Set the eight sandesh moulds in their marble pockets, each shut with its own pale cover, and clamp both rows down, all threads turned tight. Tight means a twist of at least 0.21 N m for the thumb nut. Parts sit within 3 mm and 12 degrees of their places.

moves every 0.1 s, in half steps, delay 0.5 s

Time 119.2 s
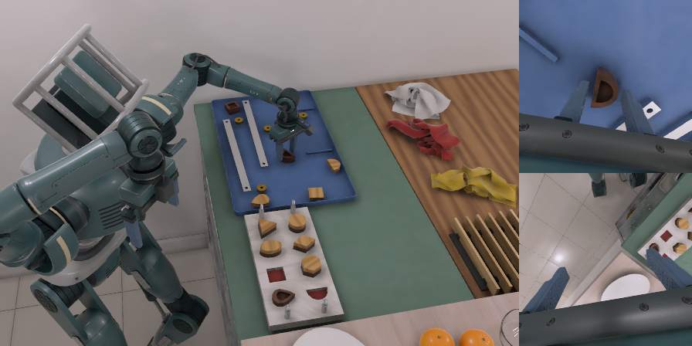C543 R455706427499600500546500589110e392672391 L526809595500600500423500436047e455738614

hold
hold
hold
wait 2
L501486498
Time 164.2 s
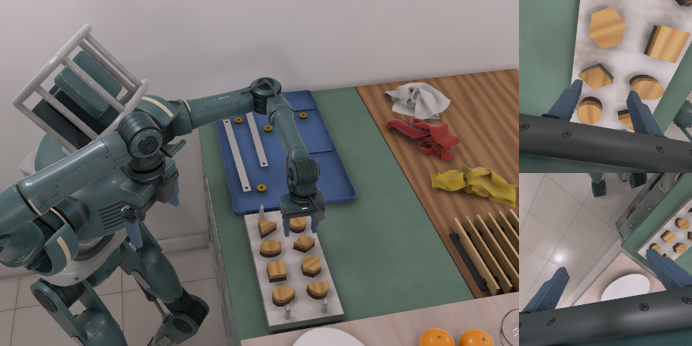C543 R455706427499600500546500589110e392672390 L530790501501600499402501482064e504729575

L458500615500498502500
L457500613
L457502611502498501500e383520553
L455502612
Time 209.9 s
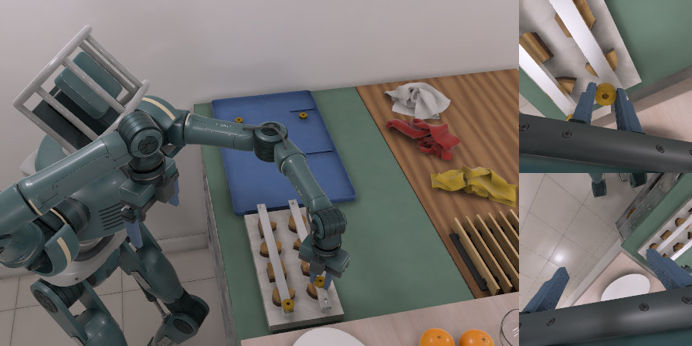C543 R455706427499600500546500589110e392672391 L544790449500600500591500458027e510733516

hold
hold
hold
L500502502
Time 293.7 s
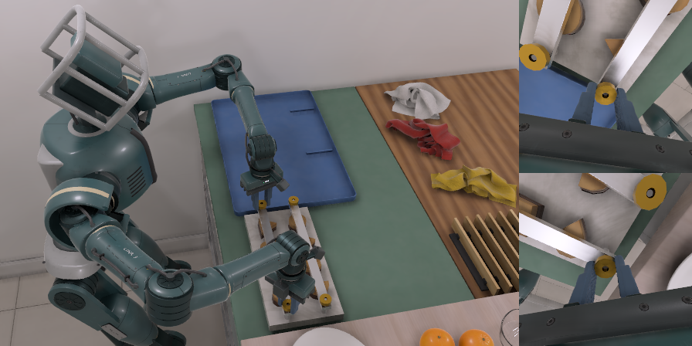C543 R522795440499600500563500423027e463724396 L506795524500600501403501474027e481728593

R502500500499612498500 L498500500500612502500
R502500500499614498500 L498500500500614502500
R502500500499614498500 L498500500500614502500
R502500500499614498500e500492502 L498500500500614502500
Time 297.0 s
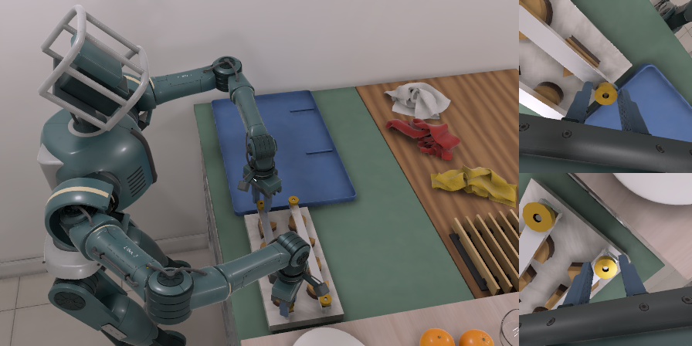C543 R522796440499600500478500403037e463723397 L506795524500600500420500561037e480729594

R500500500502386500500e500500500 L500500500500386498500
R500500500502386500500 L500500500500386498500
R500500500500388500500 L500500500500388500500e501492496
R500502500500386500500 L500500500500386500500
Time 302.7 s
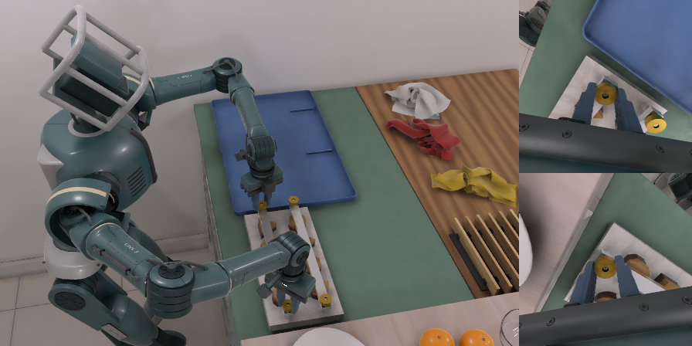C543 R522796440499600499416500555027e464720398 L506796524500600500584500554027e481730594

R498500500500430500500 L500500500500428500500
R500500500500396502500 L500500500500396500500
R502500500500386502500 L500500500500388500500
R500500500502386500500 L500500500500386500500e500494498
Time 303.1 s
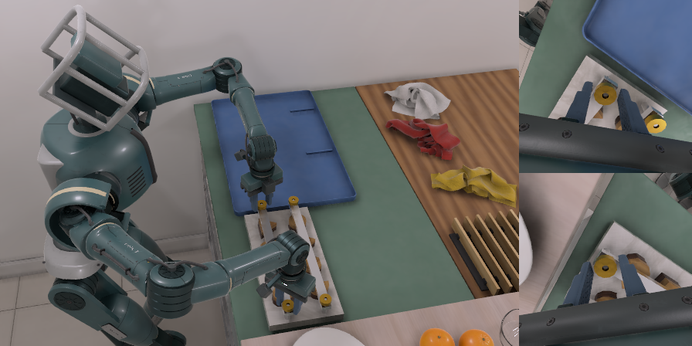C543 R522796440500600499416500555037e464720398 L506796524500600500584500554037e481730594

R498500500502386500500 L500500500500384500500
R500500500500384502500 L500500500500384500500
R500500500500386502500e503500503 L500500500500386500500
R500500500502384500500 L500500500500384500500
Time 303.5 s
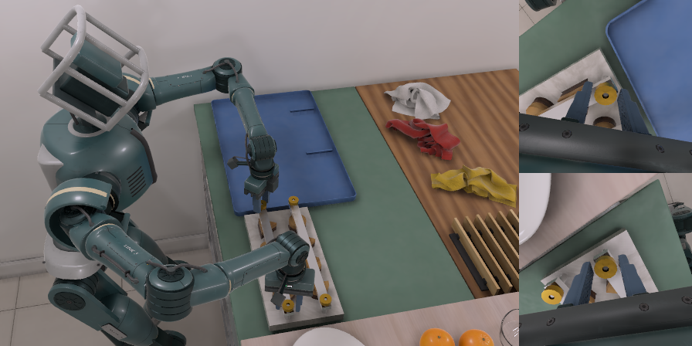C543 R522796440500600499400500491037e463722397 L506796524500600500534500594037e481730594

R500500500502386500500 L500500500500386500500
R500500500500384502500 L500500500500384498500
R500500500500386502500 L500500500500386498500e501494496
R500500500502386500500 L500500500500386500500
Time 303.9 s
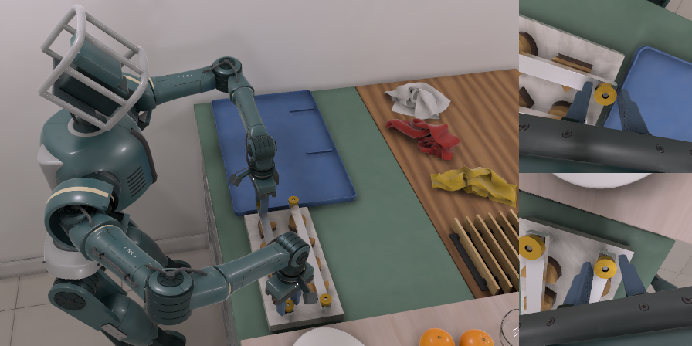C543 R522796440499600500450499413037e463723397 L506796524500600500442500581037e481729594

R500500500502384500500e500500500 L500500500500384500500
R500500500501384502500 L500500500500384500500
R500500500500384502500 L500500500500384500500
R500502500500386500500 L500500500500386500500
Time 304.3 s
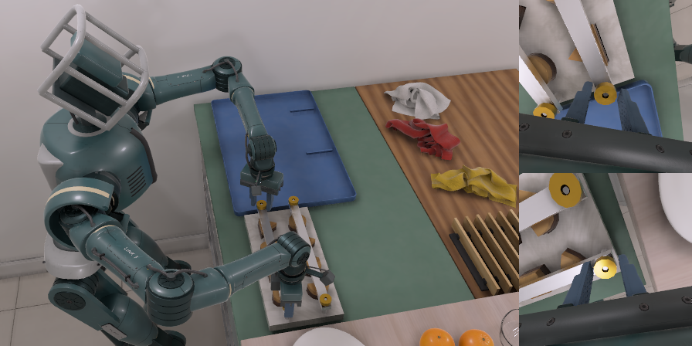C543 R522796440498600500522500403037e463724397 L506796524501600500402501520037e481729594

R500500500502386500500 L500500500500386500500e501492496
R500500500501386502500 L500500500502386500500
R500500498500386502500 L500498500502386499500
R500500500500384502500e498498500 L500500500500384498500
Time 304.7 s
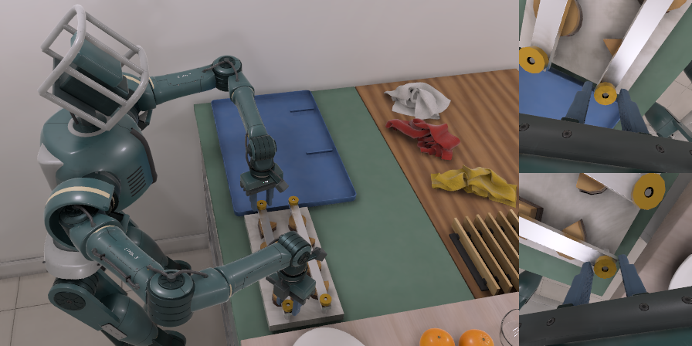C543 R522796440498600499589501454037e464725397 L506796524500600500421500438037e481728594

R500500500501386502500 L500500500500386500500
R500500500502410500500 L500500500500410500500
R500500500500456500500 L500500500500456500500
L498500500
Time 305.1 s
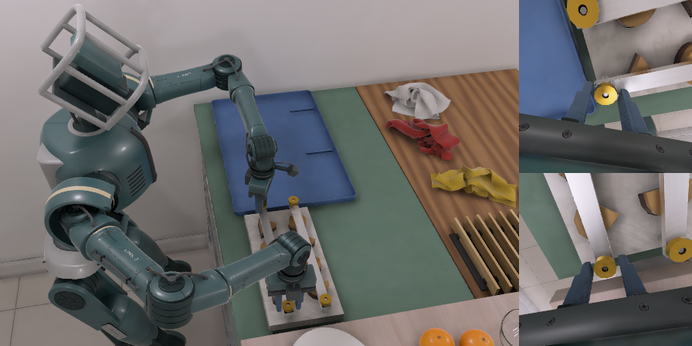C543 R522796440498600499593502536037e464726397 L506796524500600501495501400037e481727593

hold
hold
R500500498500502500479 L500500500500500500479
hold
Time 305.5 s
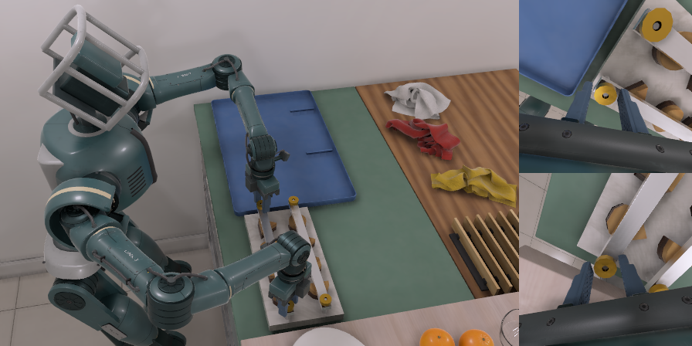C543 R522796440499600499555502584037e463727396 L506796524500600501554501416037e481727593

R500500500
hold
hold
hold
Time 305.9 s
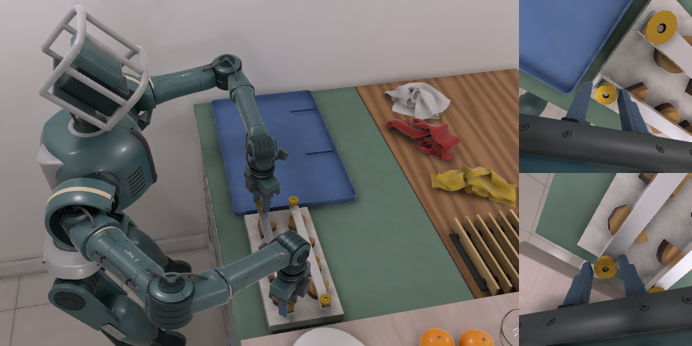C543 R522796440499600498555502584034e463726397 L506796524500600501554501416036e481727593

R500500500500524500500 L500500500500526500500
R500500500500566498500 L500500500500570500500e500496498
R500500500500598498500 L500500500500602500500
R500500500499608498500 L500500500500610500500
R500500500499608498500e501492502 L500500500500612502500
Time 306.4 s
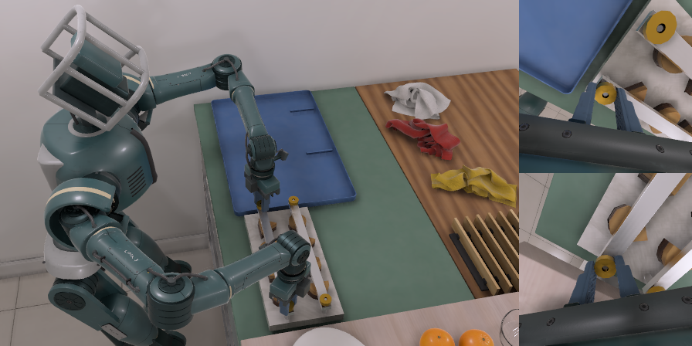C543 R522796440499600498555502584027e463726397 L506796524500600500554500416027e481727593

R500500500499608496500 L500500500500612502500
R500500500497608495500 L500500500500610502500
R502500500497608495500 L500500500500610502500
R502500500499608496500e501492502 L500500500500612502500e500498500
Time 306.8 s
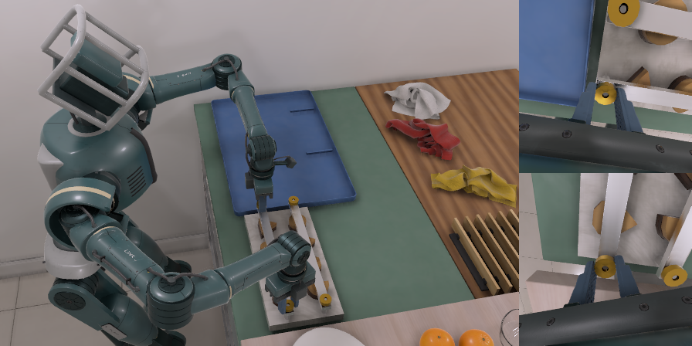C543 R522796440498600499597502526027e463726397 L506796524500600501482501402027e481727593

R502500500499608496500 L500500500500612502500
R502500500497610495500 L500500500500612502500
R502500500497608495500 L500500500500610502500
R502500499497608495500 L498500500500612502500
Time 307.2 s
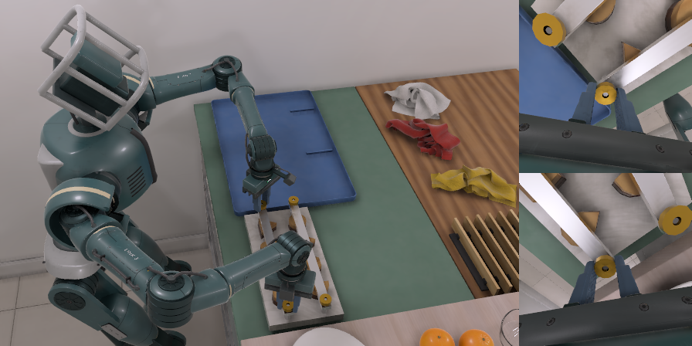C543 R522796440498600499590501457027e463725397 L506796524500600501421501439027e481729593

R502500499497608497500e500490502 L498500500500612502500
R502500499497610497500 L498500500500612502500e500498498
R502500499497610497500 L498500500499612504500
R502500499495608497500 L498500500501612504500
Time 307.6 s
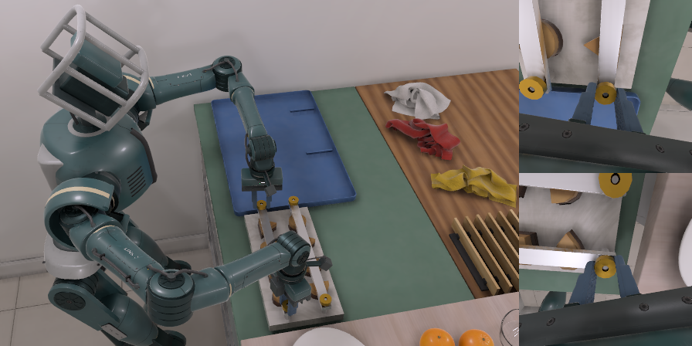C543 R521796440498600499531500405027e463724397 L506796524501600501401501517027e481729594

R502500499495610497500 L498500500501612502500
R502500499497596497500 L498500500501598502500
R502500499498568500500e503490505 L498500500501570502500
R500500498498550500500 L498500500501550502500
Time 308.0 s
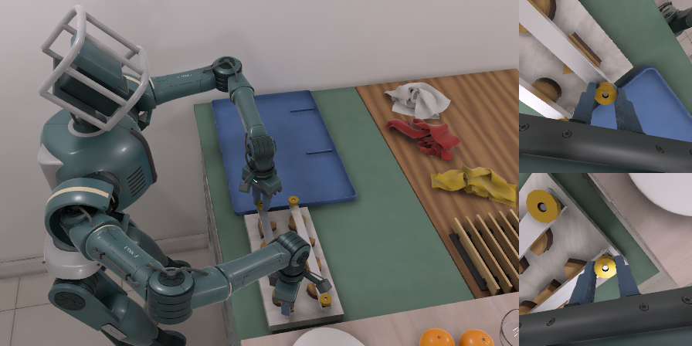C543 R522796440498600499453499412027e463723397 L506796524501600500446500584027e480729594

R500500498498546500500 L498500500500546500500
R500500498498536500500 L498500500500536500500
R500500498498518500500 L498500500502518500500
hold
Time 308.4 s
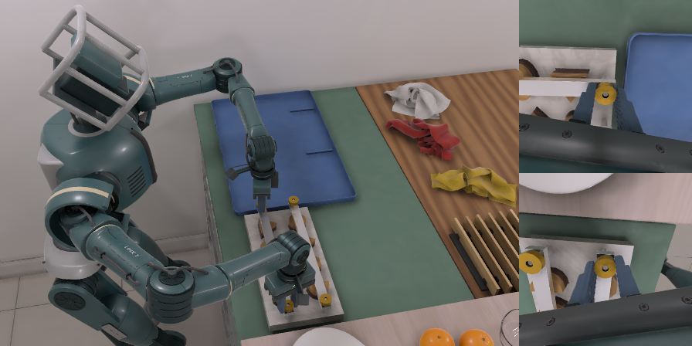C543 R522796440498600499408498461027e464722398 L506796524500600500512500599027e481730594

hold
R500500498498502500523 L498500500500502500523
hold
hold
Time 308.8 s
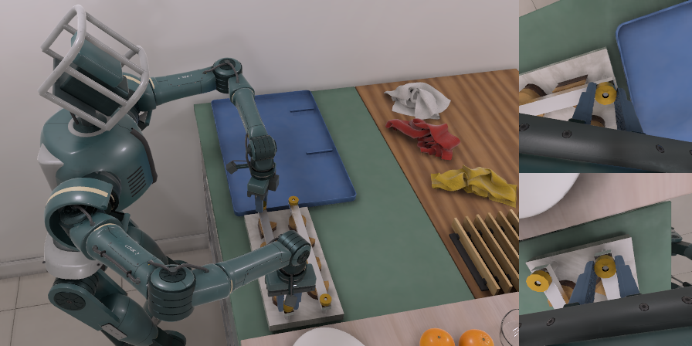C543 R522796440498600498401498484027e464722398 L506796524500600501535499594027e481730594

L501500502
hold
R500500500
R500494500 L500494500
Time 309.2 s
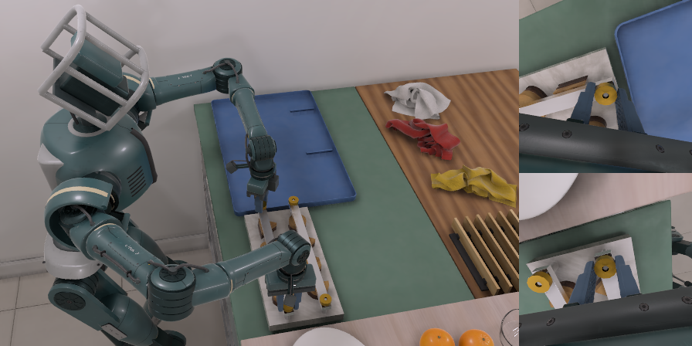C543 R522796440498600498401498484037e464722398 L506796524500600500536500593039e481730594

R500464500 L500464500
R499428498 L500428502e495456505
R498404491 L496406507
R498398483 L492398516
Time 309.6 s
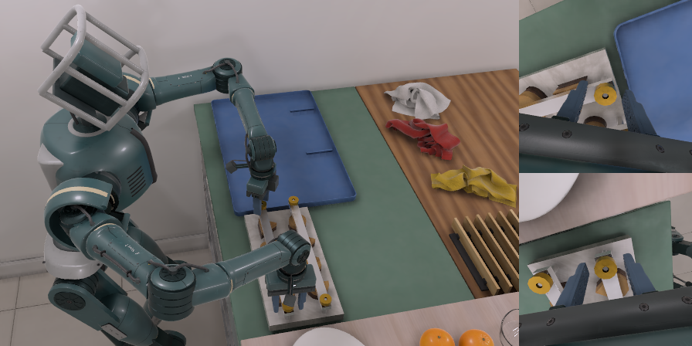C543 R522796440498600498401498485050e464722398 L506796525500600501536499593050e481730594

R497408470 L487406528
R496418460 L482418537
R495444453 L479444542
R497466456 L479466540
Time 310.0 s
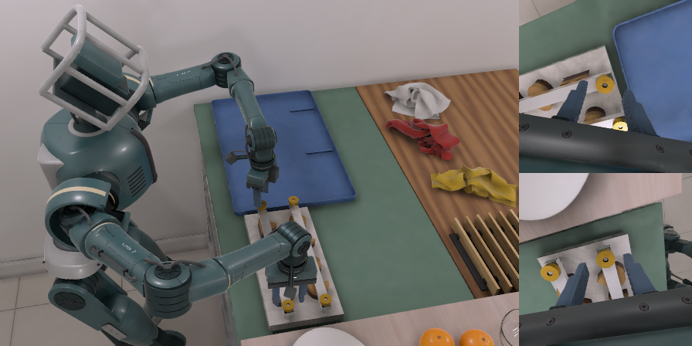C543 R522783439499600498401498485050e462717397 L506783525501600501536499593050e479723595

R497484470 L489484526
R501494490
hold
L500502500
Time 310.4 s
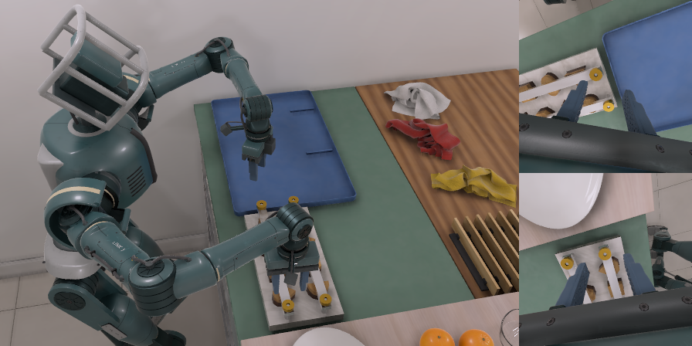C543 R521766431499600498401499484050e457712394 L502765532501600500536499593050e475716602

hold
hold
L500500500
hold
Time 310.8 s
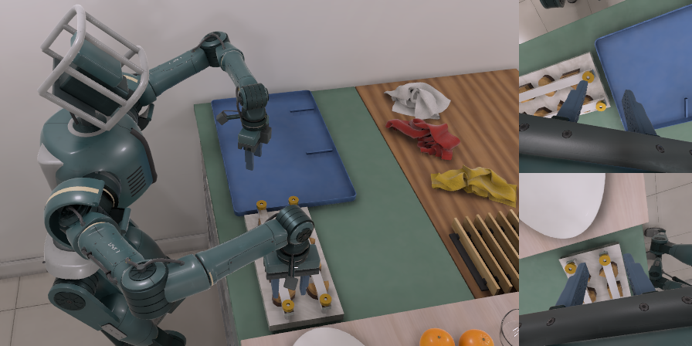C543 R521764428499600498401498484050e455712393 L501763536500600500536499593050e473715605

hold
hold
hold
hold
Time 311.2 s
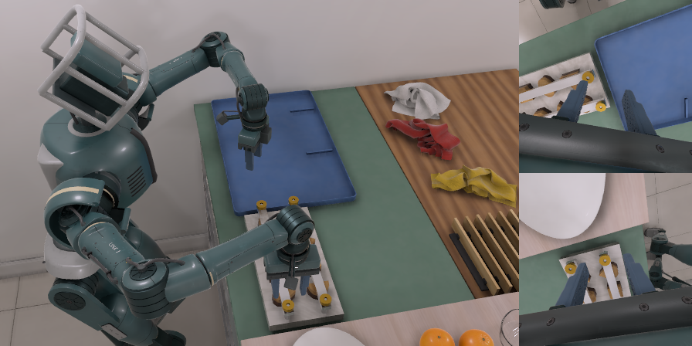C543 R521764428499600497401498484050e455712393 L501763536500600501536499593050e473715605

hold
hold
hold
hold
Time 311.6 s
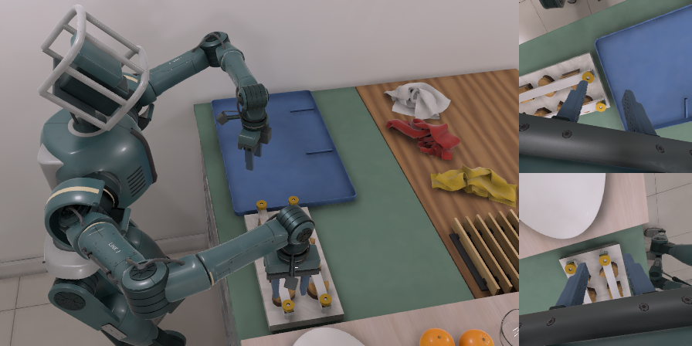C543 R521764428499600497401498484050e455712393 L501763536500600501536499593050e473715605

done
